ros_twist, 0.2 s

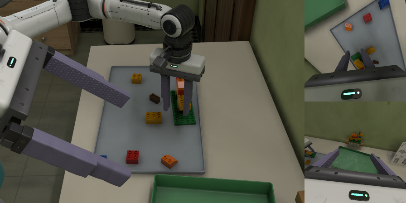R 458 -74 439, 78 14 -61, 17 -98 0, 128. L 506 360 110, 0 1 -100, -96 26 0, 44. Base. Camera 551 -408 774, -11 76 -64, 99 12 -3

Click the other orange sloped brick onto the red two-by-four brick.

right_twist: {linear: {x: 0.000, y: 0.000, z: 0.000}, angular: {x: 0.00, y: 0.00, z: 0.00}}
right_gripper: {position: 0.128}
left_twist: {linear: {x: -0.015, y: -0.186, z: -0.080}, angular: {x: -0.02, y: 0.00, z: -0.70}}
left_gripper: {position: 0.044}
cmd_vel: {linear: {x: 0.000, y: 0.000}, angular: {z: 0.00}}
